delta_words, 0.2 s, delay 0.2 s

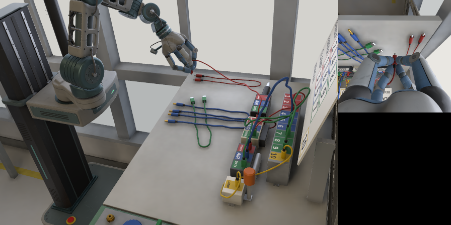R 6 673 1212, 52 83 -21, 81 -40 44, 7, tips 0 -16 156, 17 0 156, 0 11 153, -10 0 154. Base. Camera 1634, -7 59 81, 99 12 0

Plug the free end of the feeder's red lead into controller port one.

R right 71 up 31 near 61 tipnear 1 tipright 1 close 7t500524485i464500474m500472479r529500478
